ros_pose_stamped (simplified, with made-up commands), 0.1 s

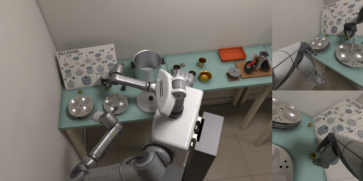R 645 -407 45, 0 1 -100, 100 -6 0, 14, tips 15 29 133, 17 71 135, 7 47 79, -11 43 70. L 510 -87 145, -4 -25 -97, -99 12 0, 61, tips 10 2 134, 16 -104 135, 7 -47 80, -11 -43 72. Base. Camera -28 572 1564, 24 -54 -81, -94 -35 -5
right_pose: {position: {x: 0.6455, y: -0.4071, z: 0.0448}, orientation: {x: -0.727, y: -0.687, z: -0.002, w: 0.003}}
right_gripper: {position: 0.0138}
right_thumb: {thumb_x: 0.0151, thumb_y: 0.0288, thumb_z: 0.1334}
right_index: {index_x: 0.0166, index_y: 0.0708, index_z: 0.1348}
right_middle: {middle_x: 0.0069, middle_y: 0.0469, middle_z: 0.0787}
right_ring: {ring_x: -0.0108, ring_y: 0.0435, ring_z: 0.0703}
left_pose: {position: {x: 0.5102, y: -0.0874, z: 0.1447}, orientation: {x: 0.656, y: -0.743, z: 0.084, w: 0.099}}
left_gripper: {position: 0.0608}
left_thumb: {thumb_x: 0.0101, thumb_y: 0.0016, thumb_z: 0.1335}
left_index: {index_x: 0.0161, index_y: -0.1037, index_z: 0.1353}
left_middle: {middle_x: 0.0066, middle_y: -0.0470, middle_z: 0.0804}
left_ring: {ring_x: -0.0110, ring_y: -0.0434, ring_z: 0.0716}
base: {forward: 0.0000, left: 0.0000, turn_left: 0.000}

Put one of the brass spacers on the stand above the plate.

right_pose: {position: {x: 0.6465, y: -0.4038, z: 0.0288}, orientation: {x: -0.727, y: -0.687, z: -0.002, w: 0.002}}
right_gripper: {position: 0.0176}
right_thumb: {thumb_x: 0.0150, thumb_y: 0.0273, thumb_z: 0.1340}
right_index: {index_x: 0.0165, index_y: 0.0730, index_z: 0.1355}
right_middle: {middle_x: 0.0069, middle_y: 0.0468, middle_z: 0.0806}
right_ring: {ring_x: -0.0108, ring_y: 0.0435, ring_z: 0.0711}
left_pose: {position: {x: 0.5101, y: -0.0875, z: 0.1446}, orientation: {x: 0.656, y: -0.743, z: 0.084, w: 0.099}}
left_gripper: {position: 0.0604}
left_thumb: {thumb_x: 0.0099, thumb_y: 0.0011, thumb_z: 0.1332}
left_index: {index_x: 0.0162, index_y: -0.1039, index_z: 0.1353}
left_middle: {middle_x: 0.0066, middle_y: -0.0470, middle_z: 0.0811}
left_ring: {ring_x: -0.0110, ring_y: -0.0434, ring_z: 0.0721}
